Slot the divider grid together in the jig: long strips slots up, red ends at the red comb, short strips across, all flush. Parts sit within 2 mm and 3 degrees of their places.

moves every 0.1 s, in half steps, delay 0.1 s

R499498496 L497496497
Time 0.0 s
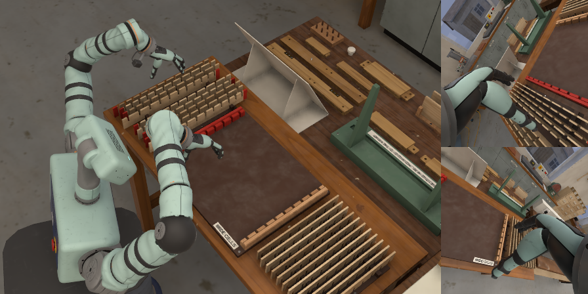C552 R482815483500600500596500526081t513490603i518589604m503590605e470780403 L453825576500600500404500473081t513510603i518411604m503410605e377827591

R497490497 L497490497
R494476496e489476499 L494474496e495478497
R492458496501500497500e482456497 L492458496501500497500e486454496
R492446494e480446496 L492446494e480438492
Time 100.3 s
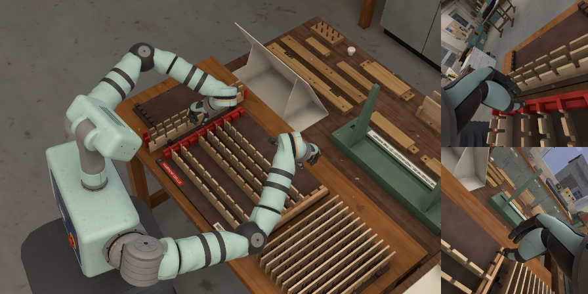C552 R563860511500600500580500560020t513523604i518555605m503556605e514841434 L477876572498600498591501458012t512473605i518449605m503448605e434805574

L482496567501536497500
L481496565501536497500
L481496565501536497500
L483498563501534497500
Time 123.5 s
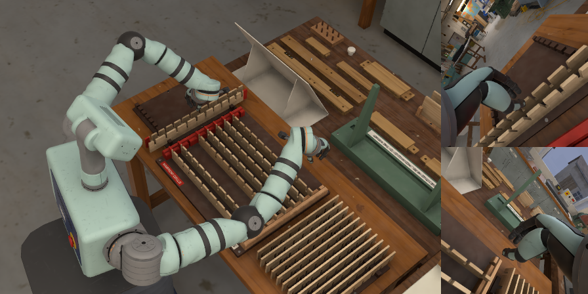C552 R571860517500600500580500561020t512523604i518555605m503555605e513833442 L473882592499600500561501420012t513473604i518449605m503448605e427795575

hold
hold
R498496494
hold
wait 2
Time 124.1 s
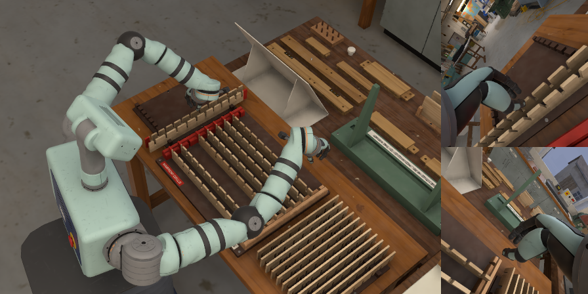C552 R571860517500600500580500561020t512523604i518555605m503555605e513833441 L473882592499600500560501420012t513473604i518449605m503448605e427795575

L499510496499500498500
L501524496
R497498497 L501524496501502497500
L499520496t500498500i500502500m500502500
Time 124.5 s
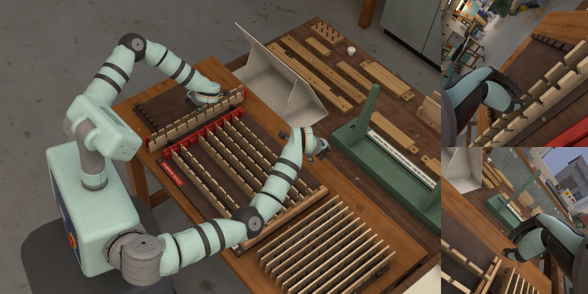C552 R571860517500600500580500561020t512523604i518555605m503555605e513833441 L473885592500600500560500420012t513473604i518449605m503448605e427797576

L499512496500500500500t500496500i500504500m500504500
L499506498i500504500m500504500
Lt500496500i500505500m500504500
Lt500496500i500505500m500505500
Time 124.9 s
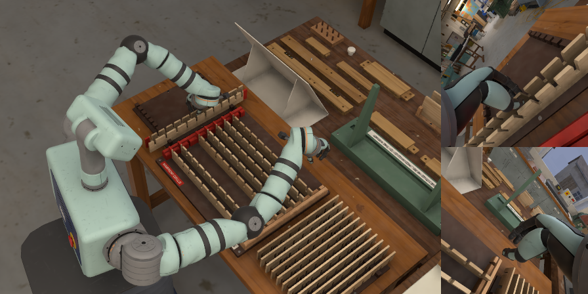C552 R571860517500600500580500561020t512523604i518555605m503555605e513833441 L473888592500600500560500420006t513470604i518452605m503452605e428799576

Lt500501500i500502500m500503500
Lt500496499i500502499m501500500
Lt501491497i499504498m501501499
L499494496t501488496i499506497m501502498
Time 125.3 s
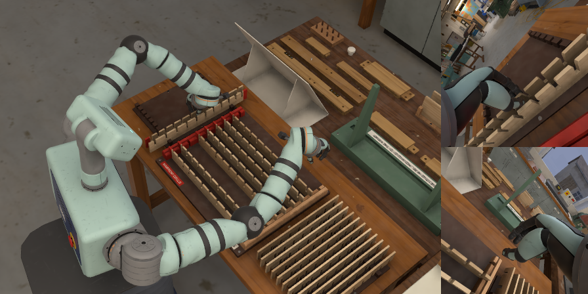C552 R571860517500600500580500561020t512523604i518555605m503555605e513833441 L473888592500600500560500420003t513470605i518454606m503453606e428799576

L499484496
L497470499i500507497m500504498
L497452499
L499434496
